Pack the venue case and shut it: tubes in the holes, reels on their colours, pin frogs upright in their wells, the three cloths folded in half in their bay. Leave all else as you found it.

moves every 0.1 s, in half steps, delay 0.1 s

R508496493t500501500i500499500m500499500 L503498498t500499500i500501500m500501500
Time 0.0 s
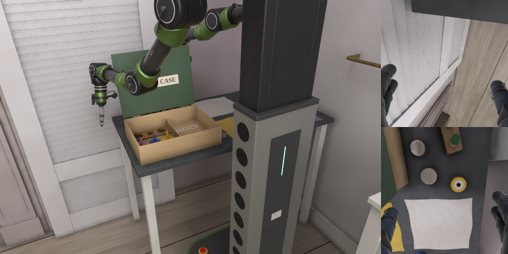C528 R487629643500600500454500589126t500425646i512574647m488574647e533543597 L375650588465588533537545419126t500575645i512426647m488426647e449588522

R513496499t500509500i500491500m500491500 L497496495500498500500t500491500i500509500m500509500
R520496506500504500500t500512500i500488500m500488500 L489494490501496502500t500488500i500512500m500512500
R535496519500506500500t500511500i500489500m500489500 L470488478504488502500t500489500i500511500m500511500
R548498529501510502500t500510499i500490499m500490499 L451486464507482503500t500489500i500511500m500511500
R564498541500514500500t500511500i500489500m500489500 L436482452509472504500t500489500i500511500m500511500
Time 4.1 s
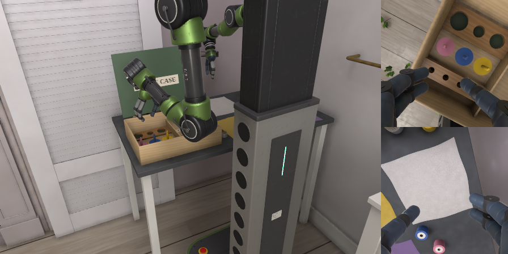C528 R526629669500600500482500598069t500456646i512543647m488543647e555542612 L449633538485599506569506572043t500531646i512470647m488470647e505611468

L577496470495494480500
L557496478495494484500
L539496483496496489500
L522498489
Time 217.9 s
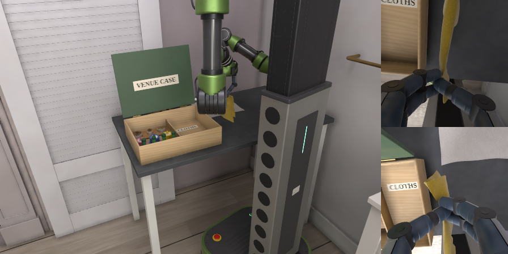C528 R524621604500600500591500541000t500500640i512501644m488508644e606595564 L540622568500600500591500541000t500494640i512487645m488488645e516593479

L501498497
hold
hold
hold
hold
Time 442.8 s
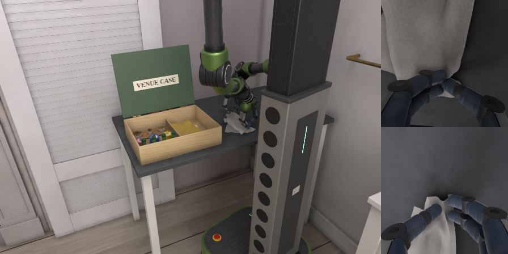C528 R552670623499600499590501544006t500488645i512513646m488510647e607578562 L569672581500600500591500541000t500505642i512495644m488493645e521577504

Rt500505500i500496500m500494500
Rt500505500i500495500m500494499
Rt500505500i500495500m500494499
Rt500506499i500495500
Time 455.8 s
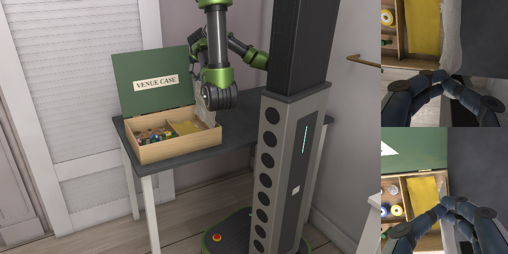C528 R505613600494599512591500541000t500495645i512504646m488504647e597590568 L523613559500600500591500542000t500505642i512495644m488493645e523587473

R503544501 L500544500
R499542498504500502500 L497542499503500501500
R493540497504500502500 L493540497504500502500
R484536493 L486536492
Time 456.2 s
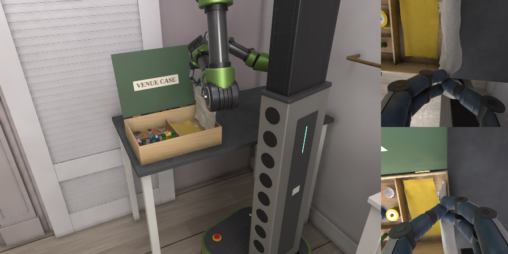C528 R505620600494599514591500541000t500495645i512504646m488504647e600590567 L523620559500600501591500541000t500505642i512495644m488493645e523586470

R477532488504498502500 L477530488504500502500
R471528487 L471528487
R470526485504500502500 L470526485
R470526485 L470526485
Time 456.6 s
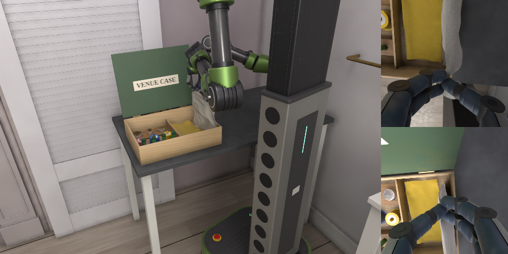C528 R500626598493598516591500541000t500495645i512504646m488504647e599590567 L519626558499600503591500541000t500505642i512495644m488493645e526585467

R469524484504500502500 L470524485
R472522484 L472522484
R476520484 L476520487
R481514488 L482514490
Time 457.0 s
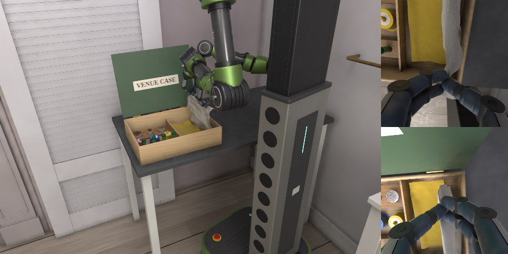C528 R495630596492598517591500541000t500495645i512504646m488504647e597590567 L513630556499600503591500541000t500505642i512495644m488493645e530584467

R488508491 L489510493
L494504494
hold
hold
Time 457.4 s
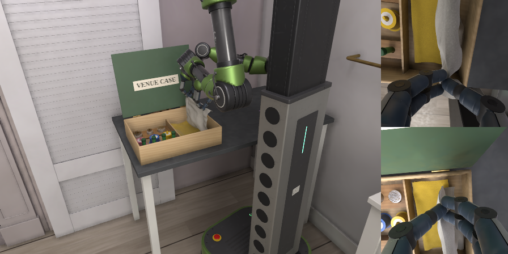C528 R493632595492598517591500541000t500495645i512504646m488504647e595589567 L511632554499600503591500541000t500505642i512495644m488493645e532584468

hold
hold
hold
hold
R503500501
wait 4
R498498497 L499498498
R495498496 L494498494
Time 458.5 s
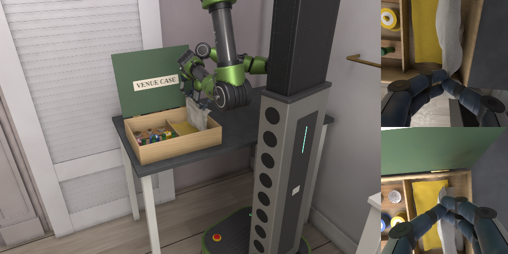C528 R493632595492598517591500541000t500495645i512504646m488504647e595589567 L511632554498600503591500541000t500505642i512495644m488493645e532584467

R488498491 L485498490
R481500488503500501500 L476500487
R472502484 L469500484
R466504483 L464500482
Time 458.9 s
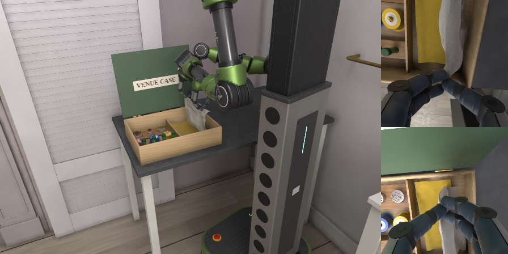C528 R490632594492598518591500541000t500495645i512504646m488504647e594589568 L508632553499600503591500541000t500505642i512495644m488493645e533584468

R465506481503500501500 L461500482
R466510483 L460500480
R469514484 L461504482
R472520484501500502500 L464510482
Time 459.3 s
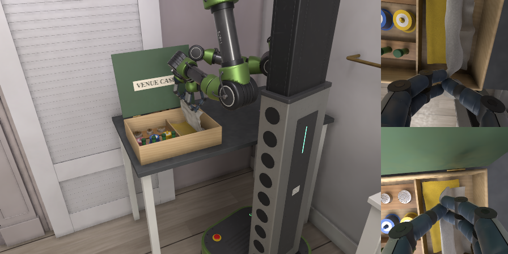C528 R484633591492598519591499541000t500495645i512504646m488504647e589588568 L501632550499600503591500541000t500505642i512495644m488493645e537584472

R476526487502500503500 L469520484501500502500
R478528487 L476528484
R482530490 L484532489
R488526491 L489532490501500502500
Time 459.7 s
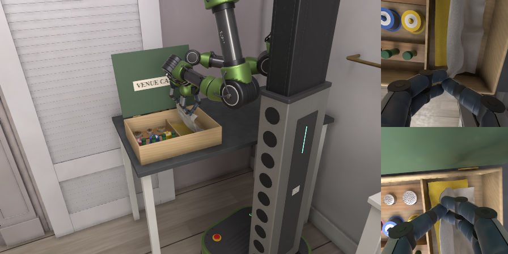C528 R479638589491598520591500541000t500495645i512504646m488504647e585588568 L495636547499600504591500541000t500505642i512495644m488493645e539585475

R491520493 L492526495
R495512496 L498518497
R499506498 L499508498
L502502499
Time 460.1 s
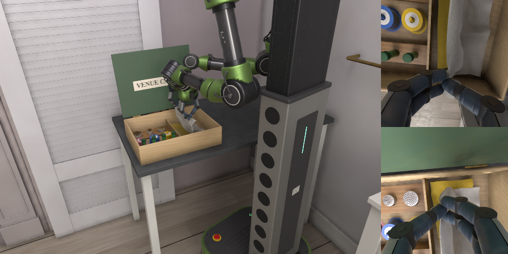C528 R477642588491597520591500541000t500495645i512504646m488504647e584587568 L494640547498600504591500541000t500505642i512495644m488493645e540585476

hold
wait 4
L504498500
hold
hold
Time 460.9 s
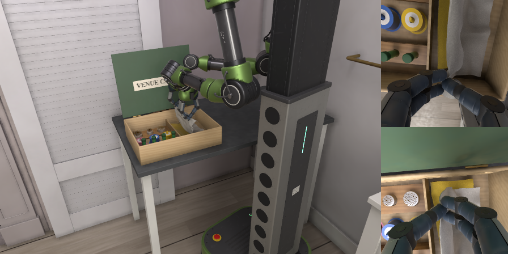C528 R477642588491597520591500541000t500495645i512504646m488504647e584587568 L494640547498600504591500541000t500505642i512495644m488493645e540585476

hold
R499502498 L499502498
R495506496 L496504498
R491512493 L492510495
R488518491502500499500 L489516493
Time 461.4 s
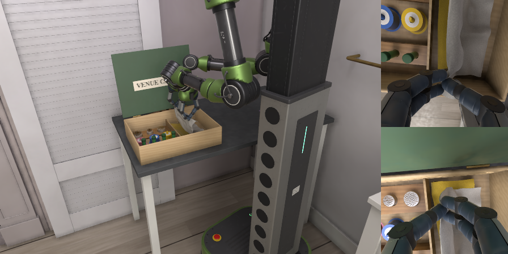C528 R477643588491597520591500541000t500495645i512504646m488504647e583587568 L493641547498600504591500541000t500505642i512495644m488493645e540585476

R482524490 L488522491
R478530487503500501500 L488528491
R479534489504502500500 L490532495
R485536490505502497500 L493532497
